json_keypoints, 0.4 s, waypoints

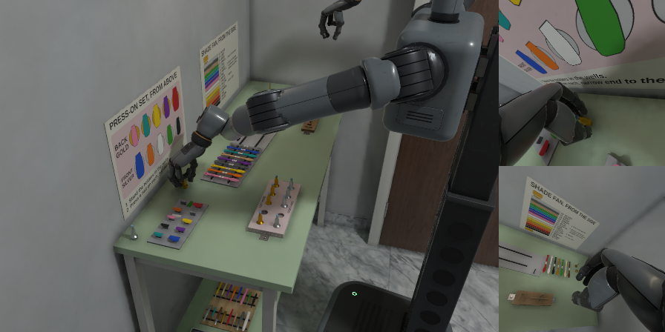R 437 -423 353, -1 0 -100, 97 -25 0, 22, tips 17 28 124, 25 66 125, 6 66 124, -13 40 66. L 678 212 29, -1 0 -100, -55 -84 0, 22, tips 17 -27 124, 25 -66 124, 6 -66 124, -13 -40 67. Base. Camera -5 1107 790, 38 -75 -54, -89 -45 0
{"right": {"points": [437.3, -423.1, 472.8, 416.5, -418.1, 352.9, 456.8, -428.6, 352.7], "thumb": [16.8, 27.8, 123.6], "index": [25.2, 65.8, 124.7], "middle": [5.6, 65.9, 124.1], "ring": [-13.1, 40.3, 66.3]}, "left": {"points": [678.7, 212.2, 149.2, 666.3, 194.6, 29.2, 689.5, 229.9, 29.1], "thumb": [17.1, -27.5, 123.7], "index": [25.2, -66.0, 124.4], "middle": [5.6, -66.4, 124.5], "ring": [-13.1, -40.2, 66.5]}, "base": [0.0, 0.0, 0.000]}

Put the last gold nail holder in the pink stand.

{"right": {"points": [437.3, -423.2, 472.7, 416.4, -418.2, 352.8, 456.9, -428.7, 352.6], "thumb": [17.0, 26.9, 123.6], "index": [25.3, 65.8, 124.7], "middle": [5.6, 66.0, 124.0], "ring": [-13.3, 40.3, 66.4]}, "left": {"points": [678.7, 212.3, 149.2, 670.6, 201.3, 29.3, 685.1, 223.4, 29.2], "thumb": [17.2, -35.8, 123.7], "index": [24.9, -58.8, 124.5], "middle": [5.6, -57.3, 124.5], "ring": [-13.2, -40.2, 66.6]}, "base": [0.1, 0.0, 0.000]}
